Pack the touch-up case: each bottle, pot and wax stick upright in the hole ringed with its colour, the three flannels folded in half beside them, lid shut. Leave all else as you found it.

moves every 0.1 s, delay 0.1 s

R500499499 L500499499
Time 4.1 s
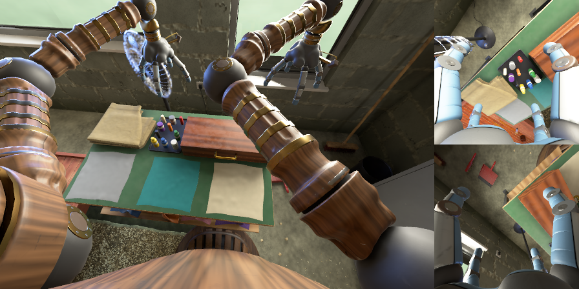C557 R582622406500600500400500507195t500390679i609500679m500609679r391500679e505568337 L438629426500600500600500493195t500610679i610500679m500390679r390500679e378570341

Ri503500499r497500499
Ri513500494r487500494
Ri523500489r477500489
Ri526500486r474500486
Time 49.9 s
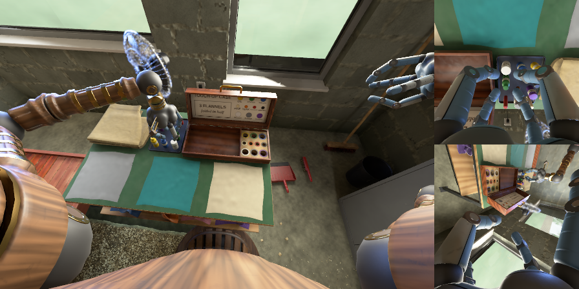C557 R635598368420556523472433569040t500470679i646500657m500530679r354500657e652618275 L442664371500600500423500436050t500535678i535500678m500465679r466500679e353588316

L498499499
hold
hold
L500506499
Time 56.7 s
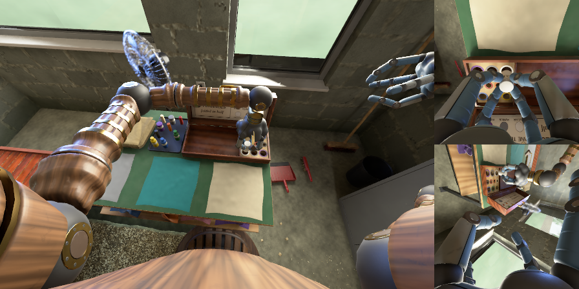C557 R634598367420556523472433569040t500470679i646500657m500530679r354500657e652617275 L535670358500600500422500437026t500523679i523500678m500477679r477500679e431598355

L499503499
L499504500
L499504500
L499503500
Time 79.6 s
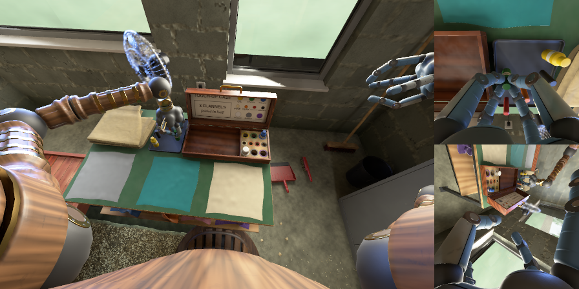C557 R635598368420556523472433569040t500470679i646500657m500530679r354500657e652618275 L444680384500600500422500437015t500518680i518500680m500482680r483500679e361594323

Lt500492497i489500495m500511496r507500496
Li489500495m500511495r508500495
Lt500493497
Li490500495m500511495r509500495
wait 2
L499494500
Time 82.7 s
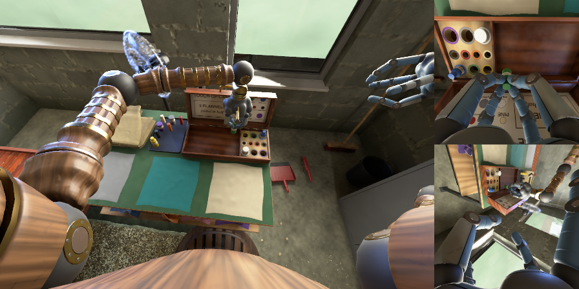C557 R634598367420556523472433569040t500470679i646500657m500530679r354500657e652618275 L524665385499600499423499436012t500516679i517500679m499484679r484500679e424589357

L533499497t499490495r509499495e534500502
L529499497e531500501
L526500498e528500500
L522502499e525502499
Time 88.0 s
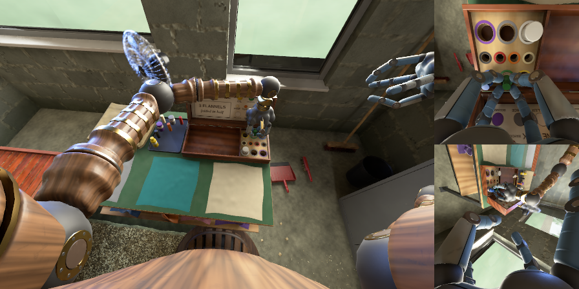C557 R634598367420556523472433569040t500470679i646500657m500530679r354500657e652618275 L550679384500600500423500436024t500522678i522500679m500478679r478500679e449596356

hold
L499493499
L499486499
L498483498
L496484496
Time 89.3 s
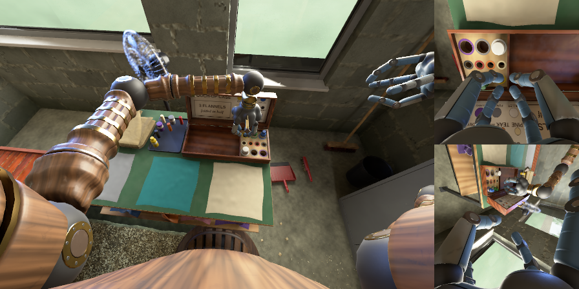C557 R634598367420556523472433569040t500470679i646500657m500530679r354500657e652618275 L530669377501600500423501436025t500523678i522500679m500478679r477500679e428594357

L456498498
L453499498e461499491
L451499498
L450498499t500501500i502500500m500499500r499500500
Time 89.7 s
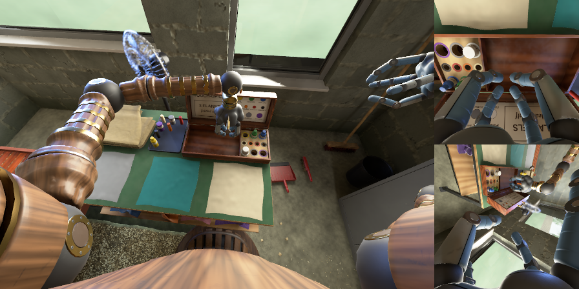C557 R634597367420556523472433569040t500470679i646500657m500530679r354500657e652618275 L510668376501600500423501436027t500524678i523500679m500477679r477500679e410593353

L449499499e459499484
L449500499e460496483
L449500498e461496481
L450500497e462497479
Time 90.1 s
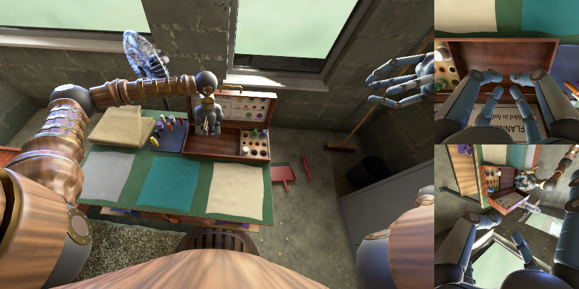C557 R634598367420556523472433569040t500470679i646500657m500530679r354500657e652618275 L488668376501600500423501436029t500525678i525500679m500476679r476500679e390593345

L450500497e463497477
L450500498e465496476
L450499498e465495474
L450500497e467495473
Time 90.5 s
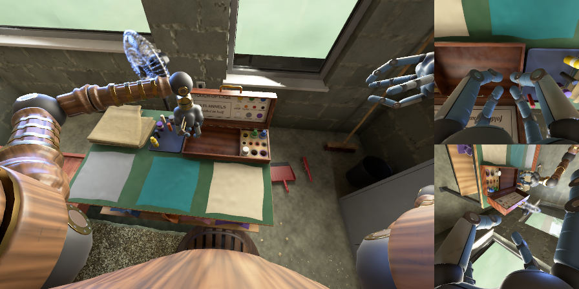C557 R634598367420556523472433569040t500470679i646500657m500530679r354500657e652618275 L466668375501600500423501436029t500525678i525500679m500476679r476500679e372591334

L451500497e470495473
L453500498e473496473
L456500497e476495474
L458501497e478494475
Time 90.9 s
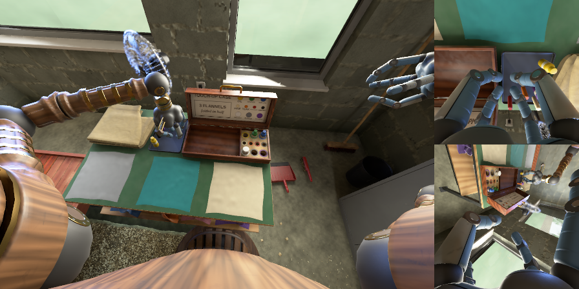C557 R635598368420556523472433569040t500470679i646500657m500530679r354500657e652618275 L445668375501600500423501436029t500525678i525500679m500476679r476500679e357589321

L460501498e481494477
L462501498e484495479
L466500498e486497480
L469502498e488497482
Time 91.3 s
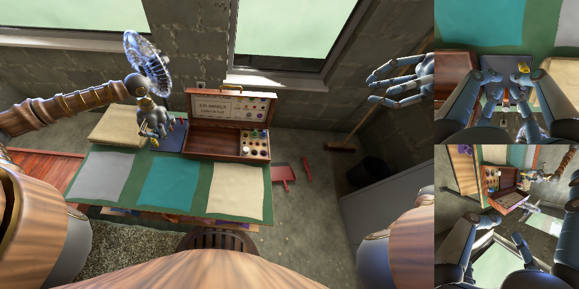C557 R635598368420556523472433569040t500470679i646500657m500530679r354500657e652617275 L428669374501600500423500436029t500525678i525500679m500476679r476500679e348587309

L472507498
L476513498
L485516499
L494517499
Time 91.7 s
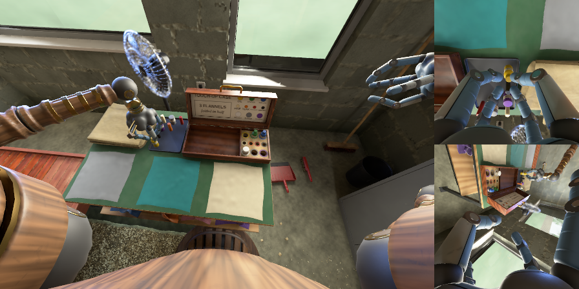C557 R635598368420556523472433569040t500470679i646500657m500530679r354500657e653617275 L417673374501600500423500436029t500525678i525500679m500476679r476500679e343587301

L498516499
L499514499
L499508499
L499502499
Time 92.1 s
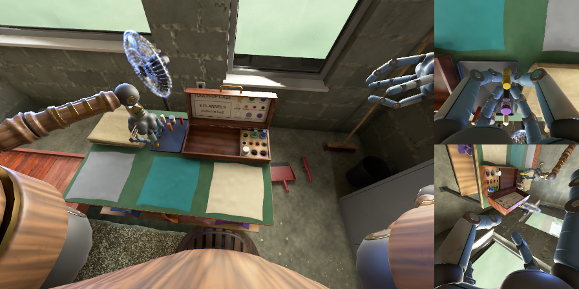C557 R635598368420556523472433569040t500470679i646500657m500530679r354500657e652617275 L416680373500600500423500436029t500525678i525500679m500476679r476500679e344591300

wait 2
Lt500496500i496500500m500504500r505500500
hold
Lt500496500i495500500m500504500r505500500
Lt500496500i495500500m500505500r506500500
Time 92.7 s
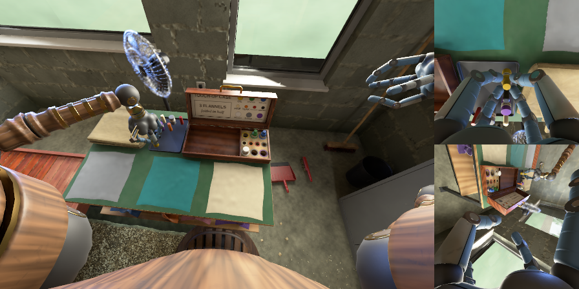C557 R635598368420556523472433569040t500470679i646500657m500530679r354500657e652617275 L416680374500600500423500436024t500522679i523500679m500478679r479500679e344592300

Lt500496500i495500500m500505500r506500500
Lt500496500i495500500m500505500r506500499
Lt500496500i497500500m500505500r501500499
Lt500499499i496500498m500503498r505500497
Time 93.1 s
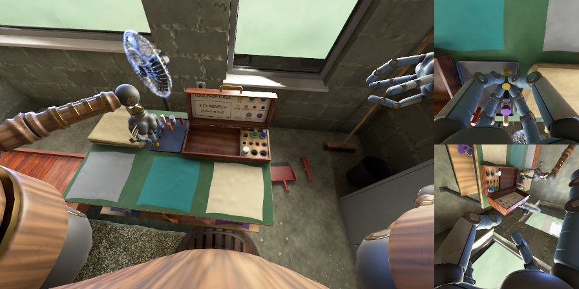C557 R635598368420556523472433569040t500470679i646500657m500530679r354500657e652617275 L416680374500600500423500436015t500517679i518500680m500483679r483500680e344592300

Lt500496497i492500495m500508495r510500495
Lt500495497i491500495r511500495
Lt500495497r509500495
hold
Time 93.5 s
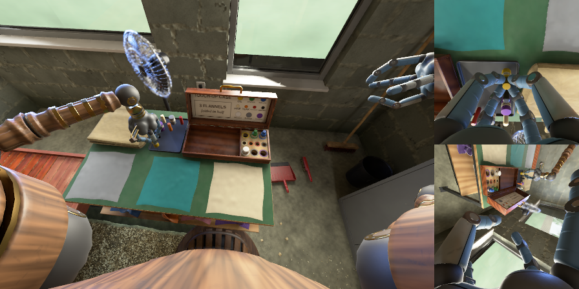C557 R635598368420556523472433569040t500470679i646500657m500530679r354500657e652617275 L416680374500600500423500436013t500517678i517500679m500484679r484500679e344592300

hold
hold
L499494499
L499487499
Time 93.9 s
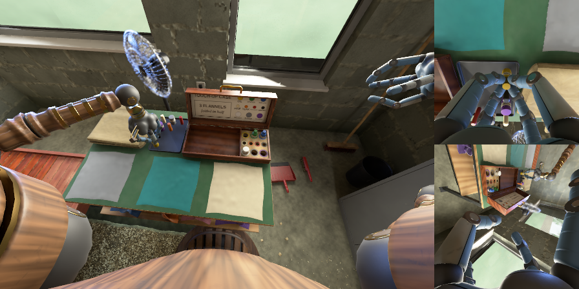C557 R635598368420556523472433569040t500470679i646500657m500530679r354500657e652617275 L416680373500600500423500436013t500517678i517500679m500484679r484500679e344592300

L499483499e498488503
L500481499
L503478500
L507478500
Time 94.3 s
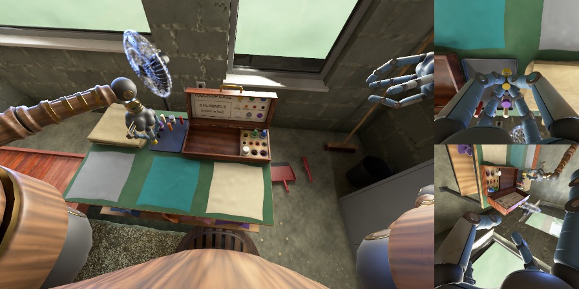C557 R635597368420556523472433569040t500470679i646500657m500530679r354500657e653617275 L417671373500600500423500436013t500517678i517500679m500484679r484500679e343587301

L516483499
L525488499
L532494500e514499524
L535498500e517501526
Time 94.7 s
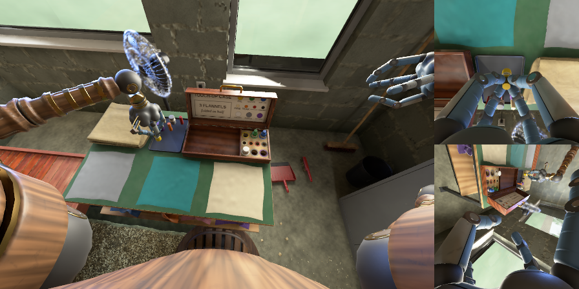C557 R635597368420556523472433569040t500470679i646500657m500530679r354500657e653617275 L426665374500600500423500436013t500517678i517500679m500484679r484500679e345585306

L537499500e519503527
L540499500e522504529
L542500500
L543500501
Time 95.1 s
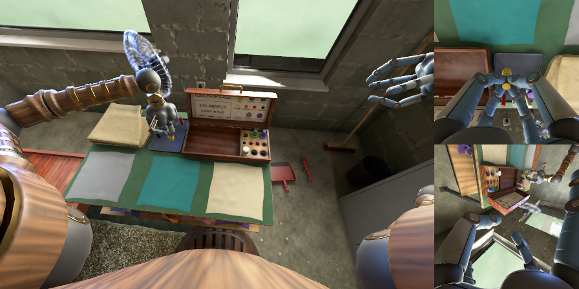C557 R635598368420556523472433569040t500470679i646500657m500530679r354500657e652617275 L443664374500600500423500436013t500517678i517500679m500484679r484500679e353585317

L543500502r508500497
L543499503e532504530
L544499504e534502530
L545499504e535503528
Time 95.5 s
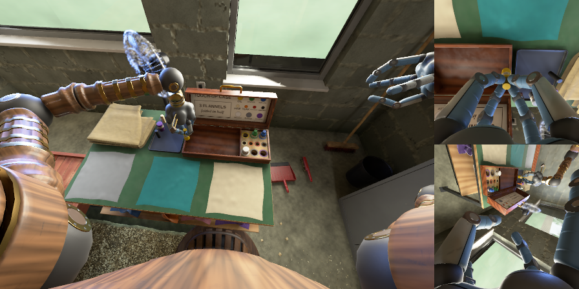C557 R634598368420556523472433569040t500470679i646500657m500530679r354500657e652617275 L463665375500600500423500436013t500517678i517500679m500484679r484500679e366588330

L545499504e538504527
L544499505e539504525
L544500504e539503523
L544499504e539502521
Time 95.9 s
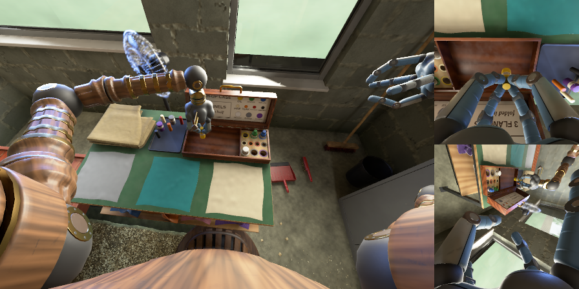C557 R634598367420556523472433569040t500470679i646500657m500530679r354500657e652617275 L483665378500600499423499436013t500517678i517500679m500484679r484500679e382589342

L543499504501500499500i491501495m500508495r509500495e540502519
L542499505t500494497i490501494m500509495r510500494e540501517
L540499505i488501494m500510495r511500494e540501515
L539499504t500493496i488500493m500510494e539501513
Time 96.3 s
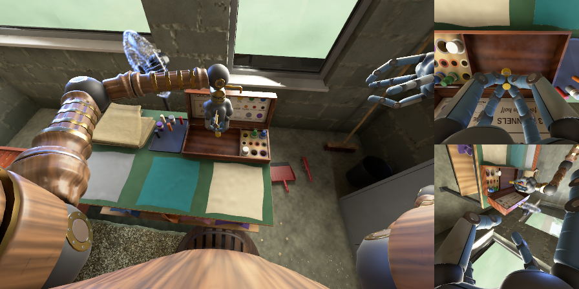C557 R634598367420556523472433569040t500470679i646500657m500530679r354500657e652618275 L503664380500600500423500436013t500517678i517500678m500484678r485500679e400590351

L538499503e538501511
L536499504e539499510
L533499504
L530499503
